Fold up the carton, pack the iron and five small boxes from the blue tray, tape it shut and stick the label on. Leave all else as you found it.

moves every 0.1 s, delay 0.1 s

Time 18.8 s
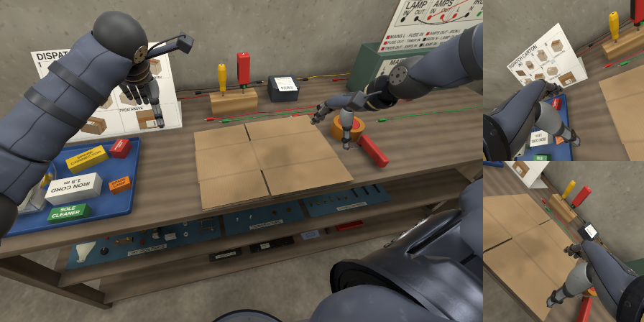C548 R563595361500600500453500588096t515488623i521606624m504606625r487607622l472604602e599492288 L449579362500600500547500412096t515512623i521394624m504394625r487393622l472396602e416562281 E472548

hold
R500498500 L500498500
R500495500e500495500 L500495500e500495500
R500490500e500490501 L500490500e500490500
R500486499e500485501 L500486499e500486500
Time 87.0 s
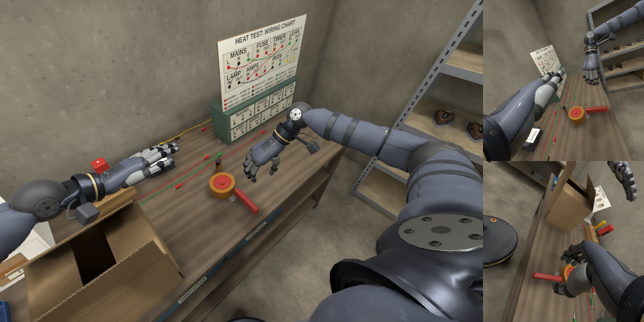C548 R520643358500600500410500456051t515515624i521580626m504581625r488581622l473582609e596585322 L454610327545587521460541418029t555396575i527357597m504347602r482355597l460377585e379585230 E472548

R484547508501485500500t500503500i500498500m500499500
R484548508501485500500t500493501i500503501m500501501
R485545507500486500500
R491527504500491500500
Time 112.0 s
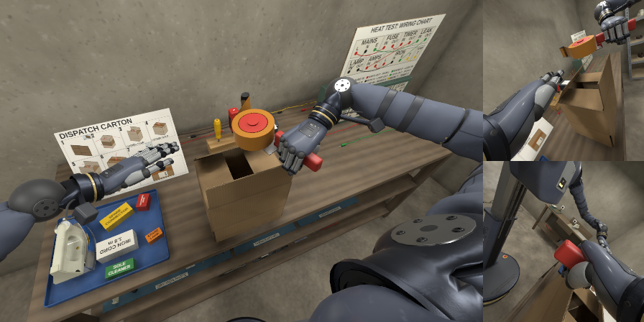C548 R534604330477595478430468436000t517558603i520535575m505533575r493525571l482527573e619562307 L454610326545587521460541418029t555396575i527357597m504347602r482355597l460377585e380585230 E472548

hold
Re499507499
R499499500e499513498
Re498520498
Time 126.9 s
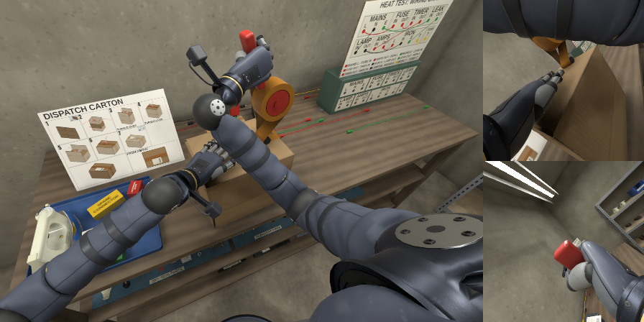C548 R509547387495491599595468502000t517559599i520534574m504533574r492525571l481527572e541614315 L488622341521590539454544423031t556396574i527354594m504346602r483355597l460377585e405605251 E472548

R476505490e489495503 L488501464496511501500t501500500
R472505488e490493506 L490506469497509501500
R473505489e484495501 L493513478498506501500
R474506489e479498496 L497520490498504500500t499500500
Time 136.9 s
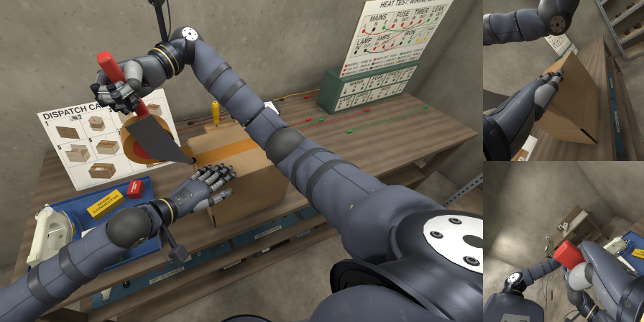C548 R451548323503510401401511498000t517559599i520534574m504533574r492525571l481527572e529584333 L484627324527590534442543431030t555396574i527356596m504347601r483355597l460377585e395603241 E472548

R522494511497500507500e512508500 Lm499505505
R523496511497499507500e513508499 Li499508508m499504505
R522497511497499507500e512507499 Lr500502503
R520499511498500507500 Li499509509
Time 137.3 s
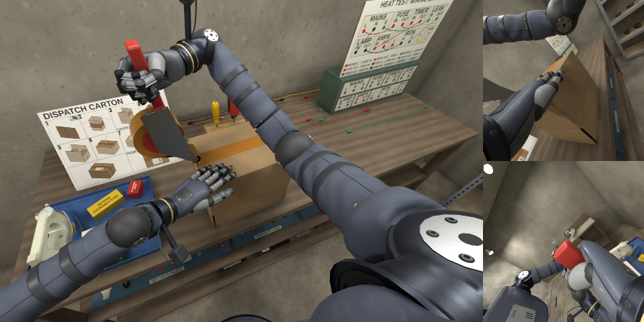C548 R460545327502505400400500498000t517559599i520534574m504533574r492525571l481527572e534587334 L484627324527590533442543431030t555396574i527356596m504346600r483354596l460377585e395603241 E472548

R517503510498500506500 Lm499506507
R510507506
R503511502 Lm500507508r500502502
R500508501 Li499509510m500508509
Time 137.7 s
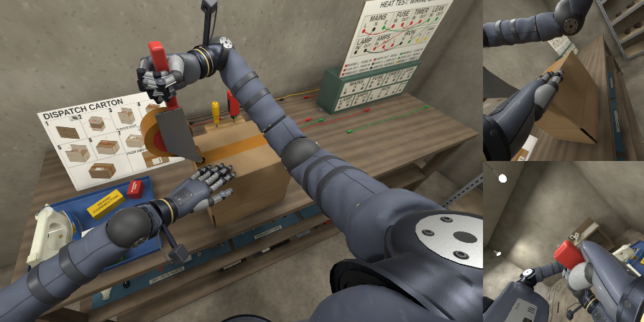C548 R466548331502502400400494498000t517559599i520534574m504533574r492525571l481527572e539592332 L483627324527590533442543431030t555396574i527356596m504346600r482354597l460377585e395603241 E472548

R499503501 Lr500502502
Lm500510510r500503503
Lm500509510
R501501502 Li500508509r500503503
R506502505500500501500 Li500508508
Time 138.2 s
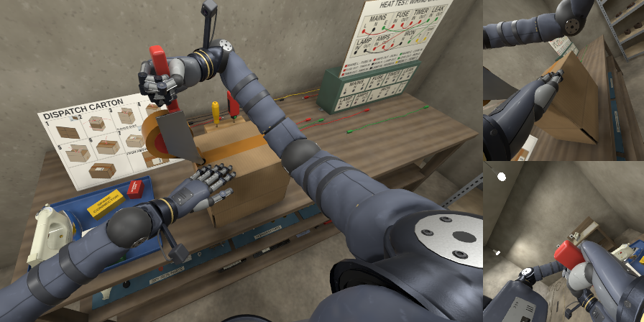C548 R466549331502502400400494498000t517559599i520534574m504533574r492525571l481527572e539592333 L484627324527590534442543431030t555396574i526356597m504347602r482355597l460377585e395603241 E472548

R512502508 Li499510509r500502503
R514503509 Li499511510
R511500507500500499500 L498508501i499508508
R495483500501500495500 L497497501i500508508m500508508r500502502
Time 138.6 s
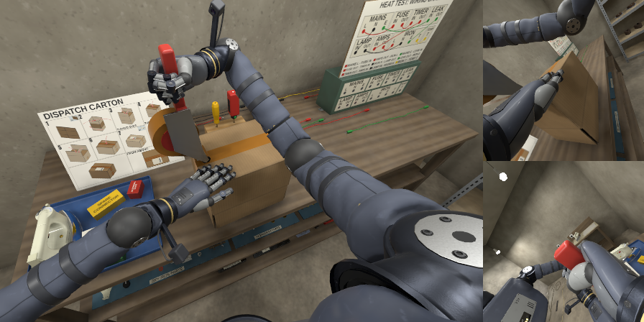C548 R470549333502503400400493498000t517559599i520534574m504533574r492525571l481527572e541592333 L484627324527590534442543431029t555396574i527357597m504347602r482355598l460377585e395603241 E472548

R479465491504500493500 L497484498r500502503
R475467478512500496500 L497476487m499507507r500500499
R481482469519499502500 L496470475497499501500i500499499m499500500r500498498
R494503466522499510500 L492465470493498502500i500493494m500494494e485478501
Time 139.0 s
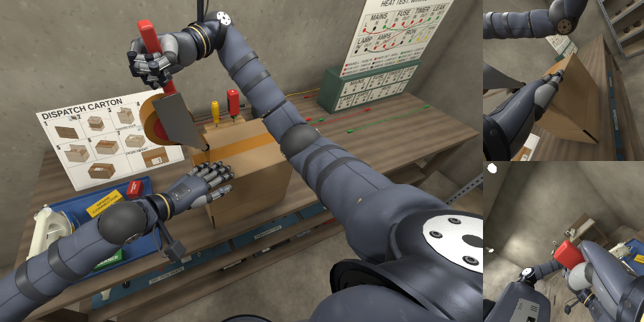C548 R465539328503511401400501497000t517559599i520534574m504533574r492525571l481527572e537582335 L483621321525592531442540429022t555396574i526364605m504354610r482357600l460377585e393599241 E472548

R506521469524498515500 L486461473488496504500i500493493m500493493
R512531475524498517500 L480460482483494506500i500495495m500494494r500500499
R513532479524498517500e520523492 L474459488480493506500i500498497
R515532482525498516500e522521492 L471458489479492506500r500500499
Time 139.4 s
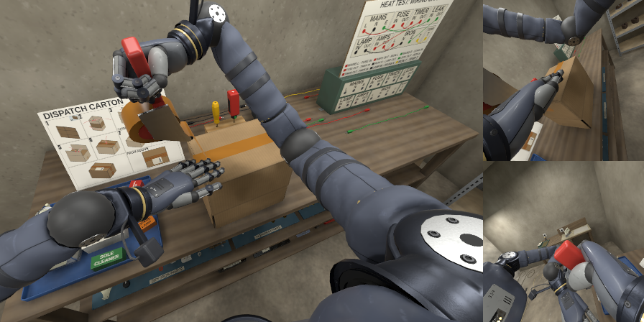C548 R465547315500544410402483492000t517559599i520534574m504533574r492525571l481527572e538587334 L476604310519597517445525421028t555396574i527358600m504347603r482355598l460377585e386587244 E472548

R517531486525498516500e524520492 L468458487479491506500
R520531493526498515500e527518492 L463461484482490505500
R523531501527498514500e530516491 L458466482486488504500i500498497
R527531509527499514500e534515489 L452476481492486503500
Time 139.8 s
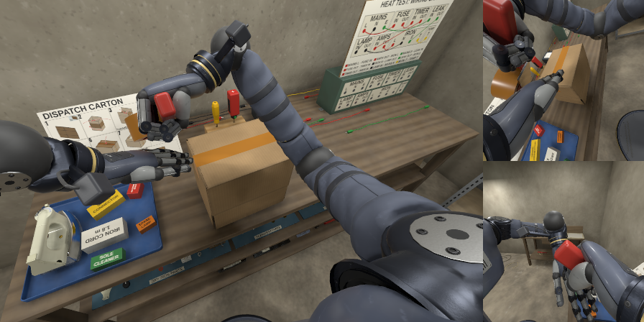C548 R473565310486575435409464478000t517559599i520534574m504533574r492525571l481527572e552598329 L459585302510599488458493410029t555396574i526358600m504346602r482355597l460377585e380566245 E472548

R529531514527499513500e538515487 L448484480497485502500
R530531517528499512500 L446490478501484502500
R528529516526500511500 L446494477504484502500
R518518509517500507500 L446496476505484501500
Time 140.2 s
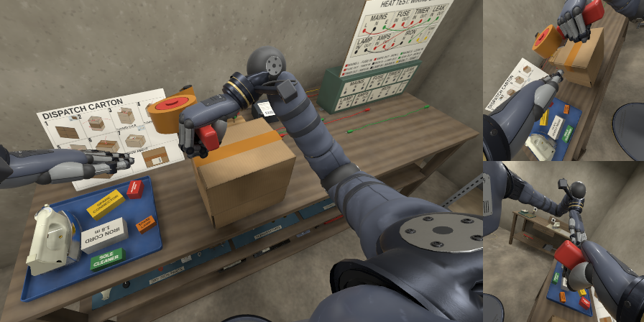C548 R484578317472589464416459464000t517559599i520534574m504533574r492525571l481527572e565603324 L439579294510599486477489403029t555396574i526359600m504346602r482355597l460377585e373562228 E472548

L446496477505483501500
L445497478504483501500
L445497478504484502500
R500499501502499501500 L446496477505484502500
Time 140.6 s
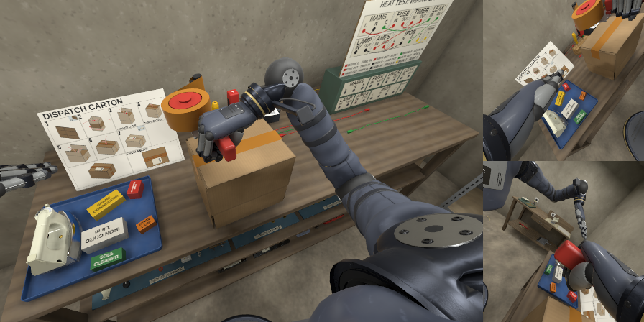C548 R488583320467591476419459459000t517559599i520534574m504533574r492525571l481527572e572605321 L415578284511599497503496400029t555396574i526359600m504346602r482355597l460377585e370560199 E472548

L448496477506484502500
L449495477507485503500
R500498499 L448494477507486504500
L447494478509487505500e526481456
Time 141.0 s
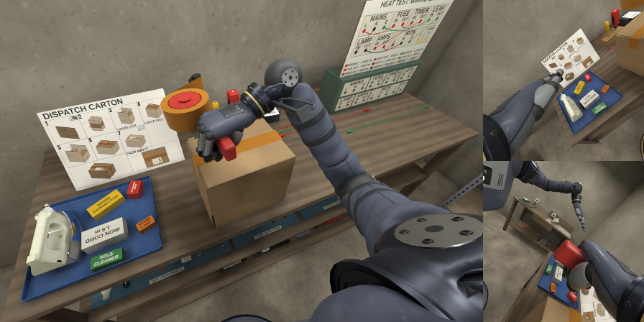C548 R488584320466591476419459458000t517559599i520534574m504533574r492525571l481527572e571605321 L391576275507599508527506404029t555396574i526359600m504346602r482355597l460377585e377551171 E472548

L447494478510488507500
R501499500502501501500 L448492477511489509500
L450492477512490510500
L450491478512490510500
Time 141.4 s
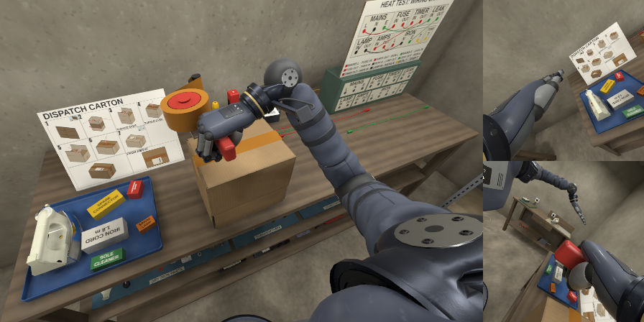C548 R488584320466591476419459458000t517559599i520534574m504533574r492525571l481527572e572606320 L367573265495597523543523413029t555396574i526359600m504346602r482355597l460377585e389544154 E472548

L449491478512490510500
L448492478513491511500
L452493480512491510500e509505491
L471495487507494506500
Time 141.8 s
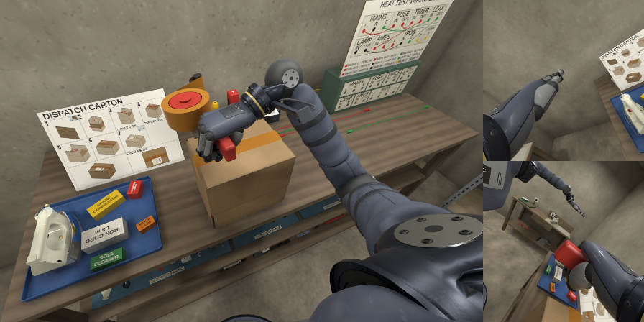C548 R488584320466591477419459458000t517559599i520534574m504533574r492525571l481527572e572606320 L343569256475589539549546426029t555396574i526359600m504346602r482355597l460377585e398541146 E472548

hold
L500500500
hold
hold
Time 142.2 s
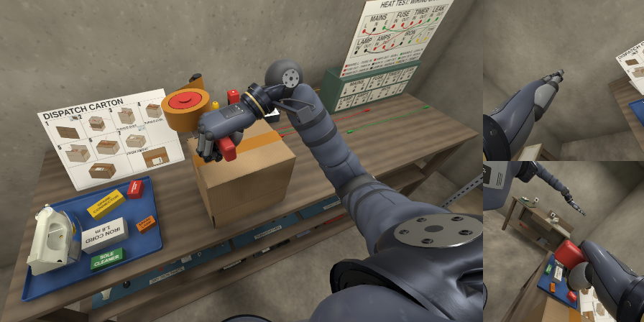C548 R488584320466591477419459458000t517559599i520534574m504533574r492525571l481527572e572606320 L335567253469585543550553432029t555396574i526359600m504346602r482355597l460377585e399542145 E472548

hold
R500498498
R500497498 L501500500
R500497498
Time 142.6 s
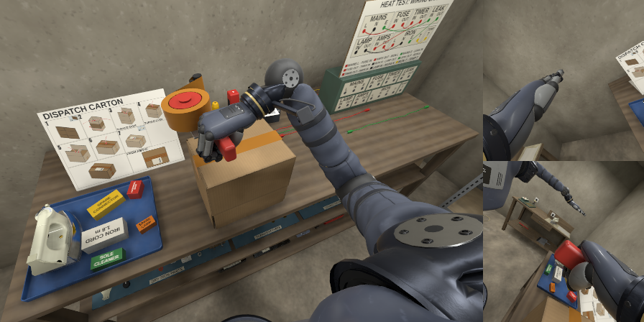C548 R488584320466591477419459458000t517559599i520534574m504533574r492525571l481527572e572606320 L335568253469585543550553432029t555396574i526359600m504346602r482355597l460377585e399542145 E472548

hold
hold
hold
B497500497
L500499500 B489500488
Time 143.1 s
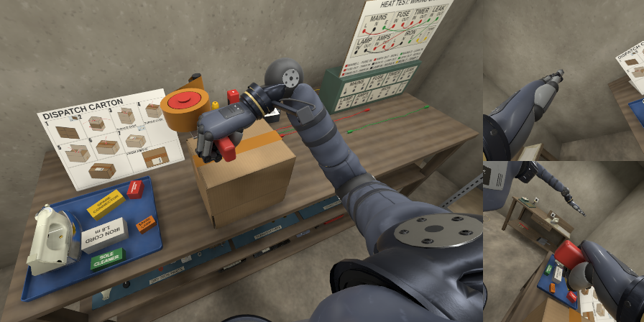C548 R488583320466591477419459458000t517559599i520534574m504533574r492525571l481527572e572606320 L336568253469585543550553432029t555396574i526359600m504346602r482355597l460377585e399542145 E472548

B477500478
R504497498 L504498498 B466501472
B457501466
B449501457
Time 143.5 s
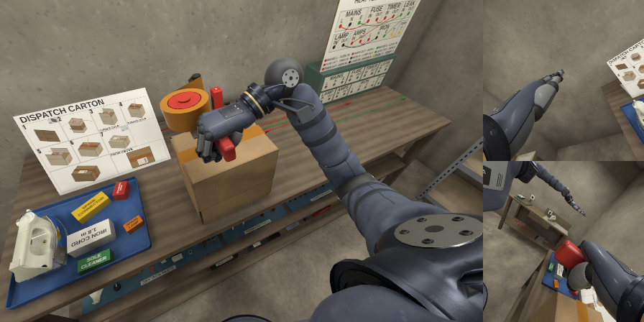C548 R488583320466591476419459459000t517559599i520534574m504533574r492525571l481527572e572605319 L336568253469585542550553431029t555396574i526359600m504346602r482355597l460377585e399542143 E472548

R501498497 L500499497 B442502450
L500500499 B438502443
B437502440
L501499499 B437502439
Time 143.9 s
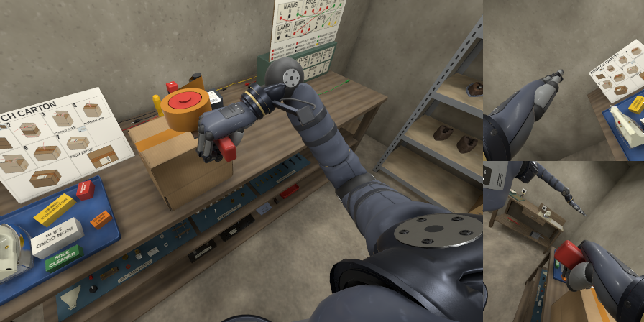C548 R488583320466591476419459458000t517559599i520534574m504533574r492525571l481527572e572605320 L336568254469585543550553432029t555396574i526359600m504346602r482355597l460377585e398542145 E472548

R501498499 B438502440
R500498499502500501500 B442502443
B449502448
R498499501 B457501455
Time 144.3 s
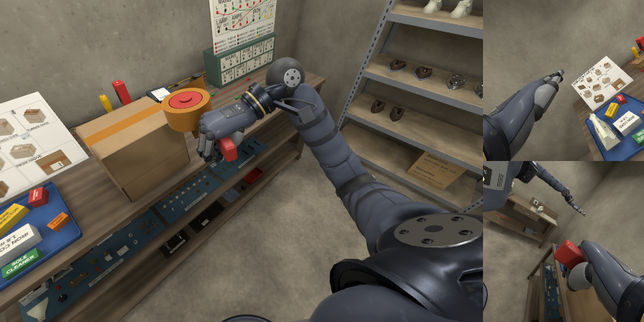C548 R488583320466591477419459458000t517559599i520534574m504533574r492525571l481527572e571606321 L336567254468585543550553432029t555396574i526359600m504346602r482355597l460377585e398542145 E472548

B466501466
R497500502 L497502501 B476500476
B488500487
R497500501 L498501500 B499500494
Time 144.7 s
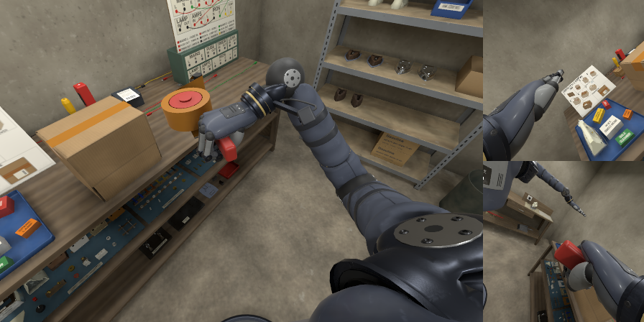C548 R488583320465591477419459458000t517559599i520534574m504533574r492525571l481527572e571606321 L336567254468585543550553432029t555396574i526359600m504346602r482355597l460377585e398542145 E472548

B508500492
B516500486
L499501502 B525499480
R501499502 L500500503 B533499475
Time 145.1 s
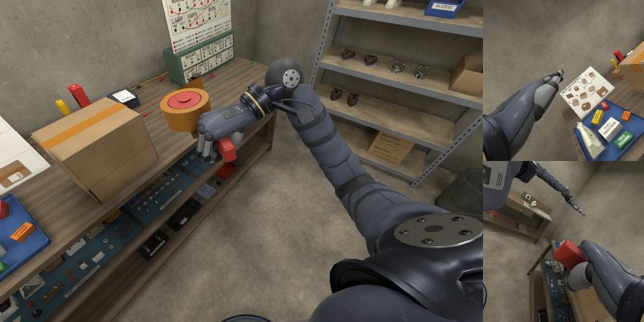C548 R488583320466591477419459458000t517559599i520534574m504533574r492525571l481527572e572606322 L336567254469585543550553432029t555396574i526359600m504346602r482355597l460377585e397542148 E472548

B539499472
B546498469
R500499501 B552498464
B557498462
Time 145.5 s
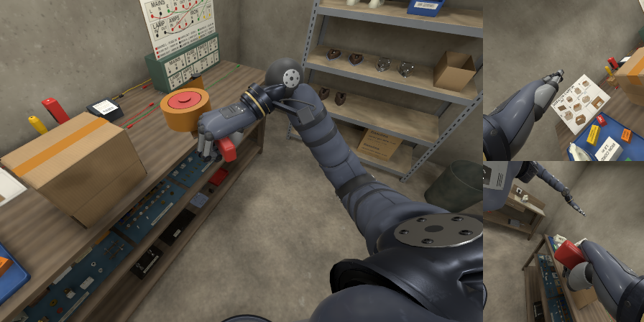C548 R488583320466591477419459458000t517559599i520534574m504533574r492525571l481527572e572606321 L336567254469585543550553432029t555396574i526359600m504346602r482355597l460377585e398542145 E472548

B562497460
B565497458
R501499502 B567497458
B569497456
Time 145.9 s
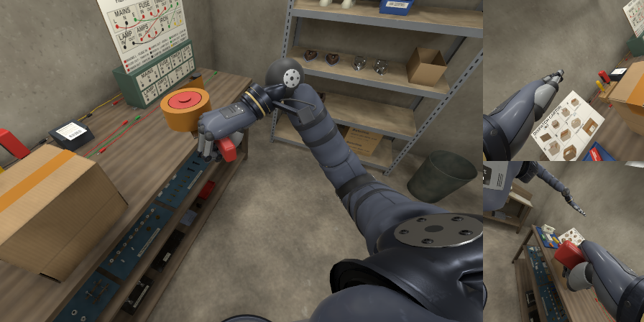C548 R488583320466591477419459458000t517559599i520534574m504533574r492525571l481527572e572606321 L336567254469585543550553432029t555396574i526359600m504346602r482355597l460377585e398542145 E472548

L501500500 B569497455
B568497456
B566497457
B564497459
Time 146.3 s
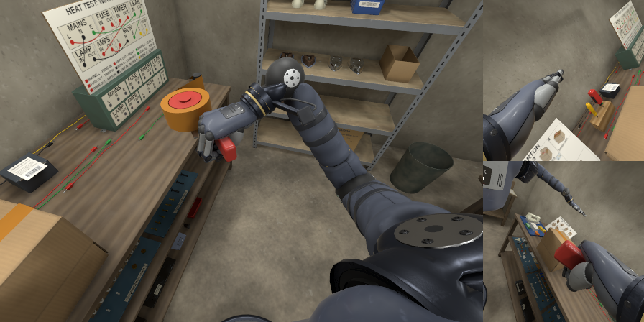C548 R488583320466591477419459458000t517559599i520534574m504533574r492525571l481527572e572605320 L336568254469585543550553432029t555396574i526358600m504346602r482355597l460377585e399542145 E472548

B560497462
B555498465
B550498469
B544498472
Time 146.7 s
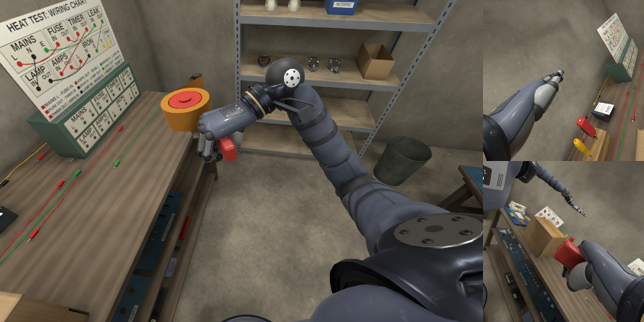C548 R488583320466591477419459458000t517559599i520534574m504533574r492525571l481527572e572605320 L336568254469585543550553431029t555396574i526358600m504346602r482355597l460377585e398542144 E472548

B537499476
L502498497 B529499483
R501498497 L501498495 B521499487
B513499491
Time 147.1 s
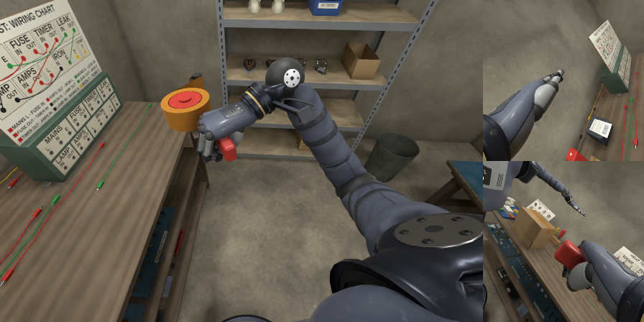C548 R488583320466591476419459459000t517559599i520534574m504533574r492525571l481527572e572605319 L336568254469585542550553431029t555396574i526358599m504346602r482355597l460377585e399542144 E472548

B505499497
B501499507
B500499520
R499498499 L500500498 B500499534
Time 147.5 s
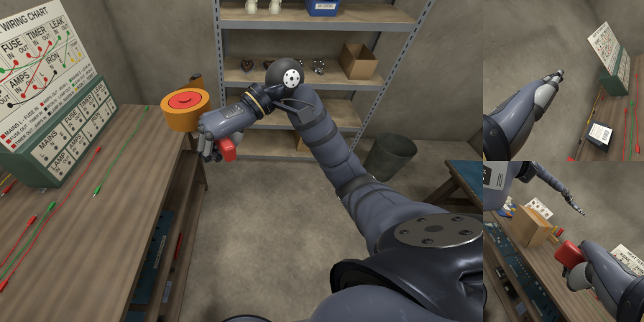C548 R488583320466591477419459458000t517559599i520534574m504533574r492525571l481527572e572606320 L335567253469585543550553432029t555396574i526358599m504346602r482355597l460377585e398542144 E472548

L499501498 B499499547
R498498499502499500500 B500499558
B500499566
L500499498 B500499570
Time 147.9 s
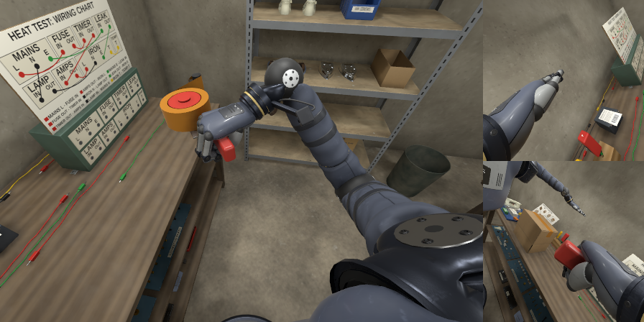C548 R487583320466591476419459458000t517559599i520534574m504533574r492525571l481527572e571605320 L335568253468585543550553432029t555396574i526358599m504346602r482355597l460377585e399542144 E472548

B500499570
B500499568
B500499562
R501499500 B501499553
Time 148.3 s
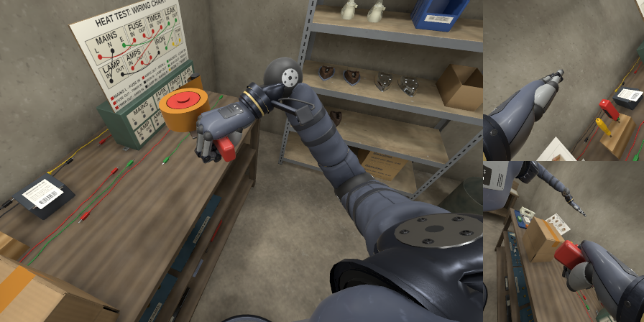C548 R487583320466591476419459458000t517559599i520534574m504533574r492525571l481527572e571605321 L335567253469585543550553432029t555396574i526358599m504346602r482355597l460377585e399542144 E472548

L501500500 B501499541
B501499529
R502499501 L501499501 B501499514
R503498501502501501500 L502499502
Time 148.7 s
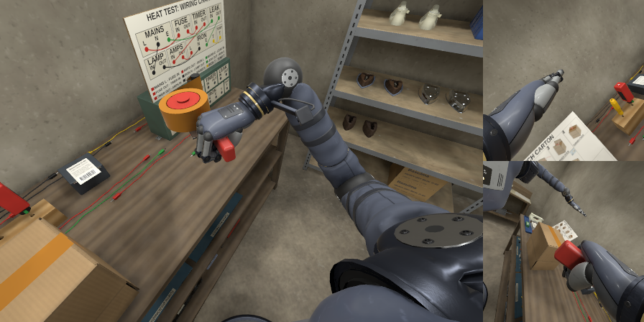C548 R487583320466591477419459458000t517559599i520534574m504533574r492525571l481527572e571605321 L335568253469585543550553432029t555396574i526358599m504346602r482355597l460377585e399542145 E472548

hold
R501499500 Li501498497
hold
hold
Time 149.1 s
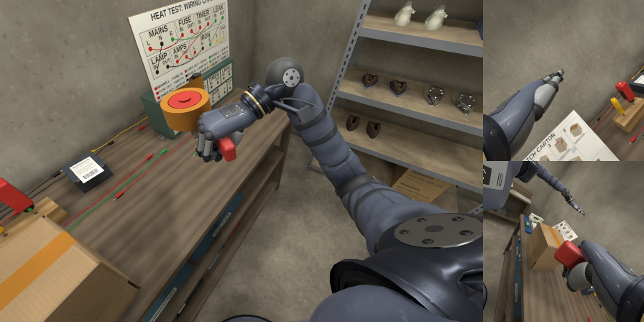C548 R488583320466591477419459458000t517559599i520534574m504533574r492525571l481527572e572605320 L336567253469585543550553432029t555396574i526358599m504346602r482355597l460377585e398542144 E472548

hold
hold
R504523504502495501500 B500500500
R507548508503490502500
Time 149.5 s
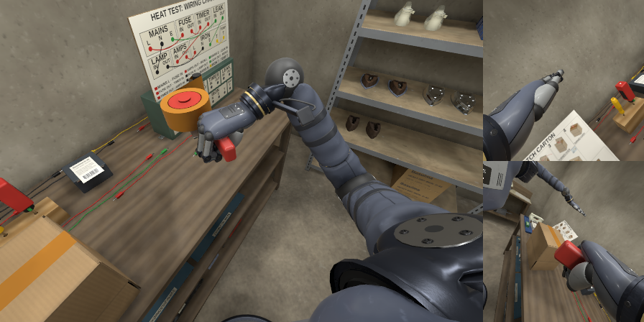C548 R488583320466591477419459458000t517559599i520534574m504533574r492525571l481527572e572605320 L336568253469585543550553432029t555396574i527359600m504346602r482355597l460377585e399542145 E472548

R508557509503488502500
R508555510503488502500
R507555510503488501500
R507556509504488501500
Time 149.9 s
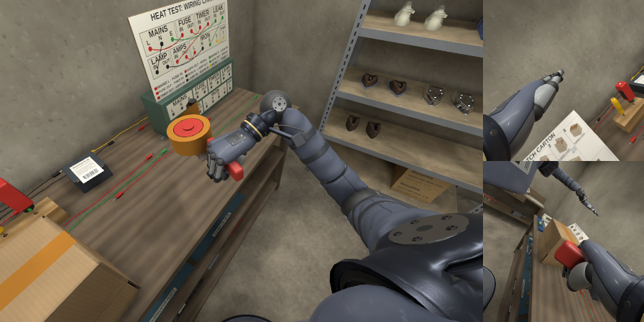C548 R491607324468591473428458445000t517559599i520534574m504533574r492525571l481527572e575613312 L336567253469585543550553432029t555396574i527359600m504346602r482355597l460377585e398542144 E472548

R507555508504488502500
R507554509504488502500
R507555510504488502500
R507555509503488502500e490501504
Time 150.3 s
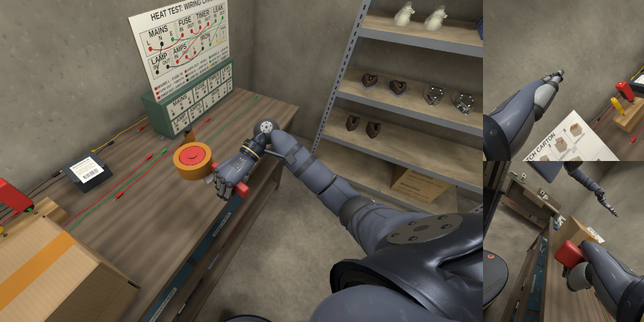C548 R494632328473591469440459432000t517559599i520534574m504533574r492525571l481527572e573616309 L336568253469585543550553432029t555396574i527359600m504346602r482355597l460377585e399542145 E472548

R507554509503488502500e489497508
R506552509504490502500e485498508
R505549506504492502500e483501505
R503544503503495502500e484503503
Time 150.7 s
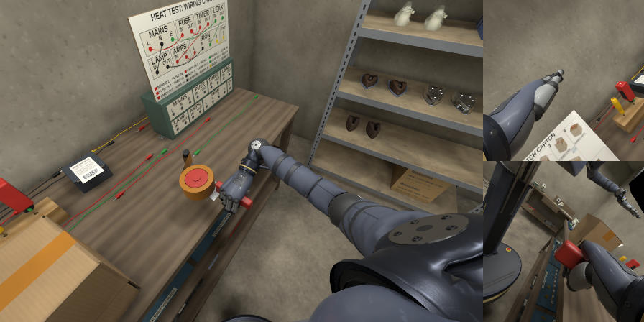C548 R497657332477591466453459422000t517559599i520534574m504533574r492525571l481527572e567616311 L336568253469585543550553432029t555396574i527359600m504346602r482355597l460377585e399542144 E472548

R501538501
R501533500
R501524501
R500515501
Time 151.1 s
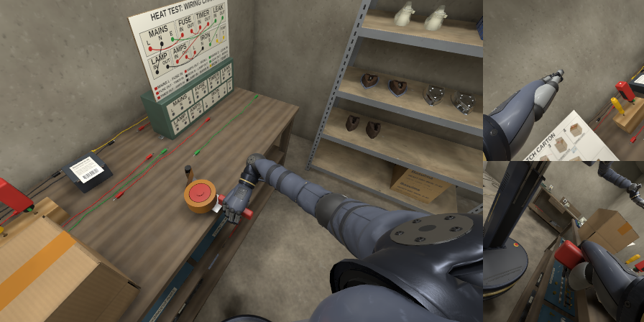C548 R498676332478591466457460419000t517559599i520534574m504533574r492525571l481527572e560617312 L336567253469585543550553432029t555396574i527359600m504346602r482355597l460377585e399542145 E472548

R500506500
hold
hold
hold
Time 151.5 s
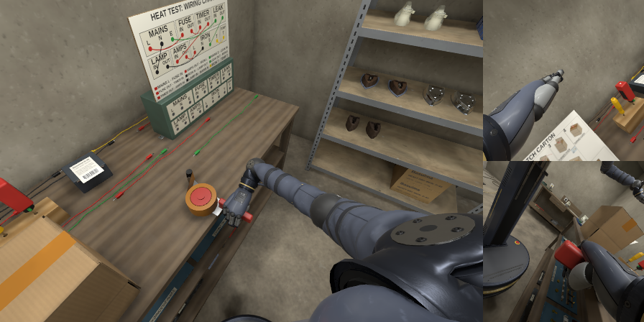C548 R498680332478592467457460419000t517559599i520534574m504533574r492525571l481527572e557617312 L336568253469585543550553432029t555396574i527359600m504346602r482355597l460377585e399542144 E472548

R500500500499500501500t502512489i500500498m501500500r500500498l502499497
Rt500499500i500501500m500501501r500499500l500499500
R500499500t500498500i500501501m500503502r500501501l499501500
Rt499498499i500502501m500504502r499502501l499501501
